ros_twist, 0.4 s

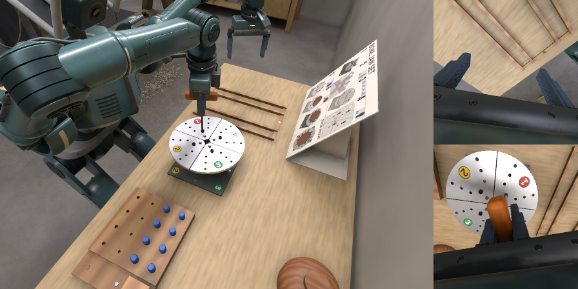R 368 25 198, 0 1 -100, -37 93 1, 17. L 380 349 203, 0 1 -100, -84 -54 -1, 106. Base. Camera 592 -429 617, -24 62 -75, 91 40 5

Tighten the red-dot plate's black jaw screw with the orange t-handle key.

right_twist: {linear: {x: 0.004, y: -0.001, z: 0.000}, angular: {x: -0.02, y: -0.01, z: 2.01}}
right_gripper: {position: 0.000}
left_twist: {linear: {x: 0.000, y: 0.000, z: 0.000}, angular: {x: 0.00, y: 0.00, z: 0.00}}
left_gripper: {position: 0.106}
cmd_vel: {linear: {x: 0.000, y: 0.000}, angular: {z: 0.000}}
